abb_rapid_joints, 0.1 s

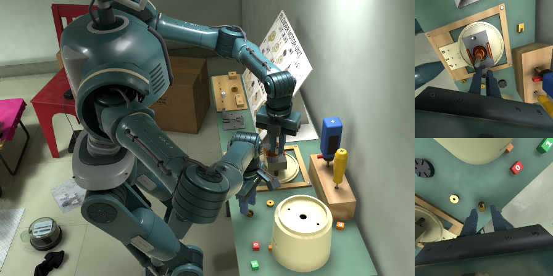R joints 87 62 -116 127 -109 69 -73, 329 -243 844, 0 0 -100, -61 -79 0, 30. L joints 74 -6 -81 73 72 -95 136, 434 -108 914, 0 0 -100, 86 -51 0, 11. Torso joints 408. Base. Camera 217 -1039 1734, 2 78 -63, 99 -8 -7
T_ROB_R: MoveAbsJ [87.3,61.9,-115.7,127.0,-109.1,68.9,-73.3], vmax, fine, tool0;
T_ROB_R: g_MoveTo 29.6;
T_ROB_L: MoveAbsJ [74.2,-5.7,-81.2,73.0,71.8,-95.1,136.1], vmax, fine, tool0;
T_ROB_L: g_MoveTo 11.4;
Set_torso [407.9];
Set_base [0.0,0.0,0.0];

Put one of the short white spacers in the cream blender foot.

T_ROB_L: MoveAbsJ [73.8,-5.7,-81.5,72.7,71.5,-94.6,135.8], vmax, fine, tool0;
T_ROB_L: g_MoveTo 0.1;
Set_base [0.0,-0.1,0.0];
